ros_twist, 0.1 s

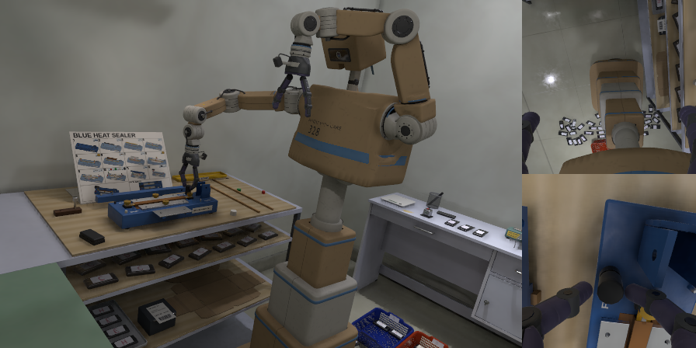R 382 -473 109, 0 0 -100, -24 97 0, 29, tips 0 -24 146, 0 23 146. L 341 59 526, 0 0 -100, 0 -100 0, 126, tips 0 75 146, 0 -74 147. Base. Camera 1066 882 600, -60 -76 -25, -80 58 15

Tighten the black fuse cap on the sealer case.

right_twist: {linear: {x: 0.000, y: 0.000, z: 0.000}, angular: {x: 0.00, y: 0.00, z: 0.00}}
right_gripper: {position: 0.024}
right_thumb: {thumb_x: 0.000, thumb_y: 0.045, thumb_z: -0.002}
right_index: {index_x: 0.000, index_y: -0.041, index_z: 0.010}
left_twist: {linear: {x: 0.000, y: 0.000, z: 0.000}, angular: {x: 0.00, y: 0.00, z: 0.00}}
left_gripper: {position: 0.126}
left_thumb: {thumb_x: 0.000, thumb_y: 0.000, thumb_z: 0.000}
left_index: {index_x: 0.000, index_y: 0.000, index_z: 0.000}
cmd_vel: {linear: {x: 0.000, y: 0.000}, angular: {z: 0.00}}
